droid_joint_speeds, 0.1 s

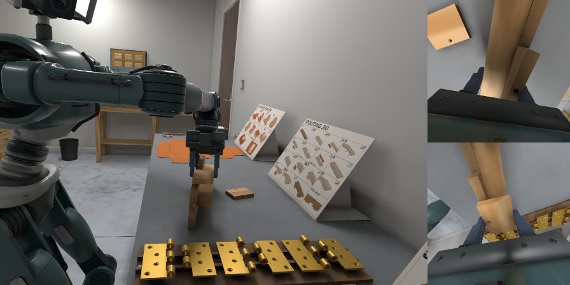R joints 90 18 -96 87 -94 99 169, 472 -92 134, -3 -28 -96, 98 -18 2, 57. L joints 98 25 -120 83 -79 64 134, 514 135 62, 1 0 -100, -98 18 -1, 58. Torso joints 414. Base. Camera 359 -864 401, 17 96 -22, 99 -16 7

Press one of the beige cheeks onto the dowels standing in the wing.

[-0.04, -0.01, -0.02, -0.02, -0.03, -0.03, 0.00, 0.57, 0.00, 0.00, 0.00, -0.01, 0.00, 0.00, -0.01, 0.84, 0.000, 0.000, 0.000, 0.00]
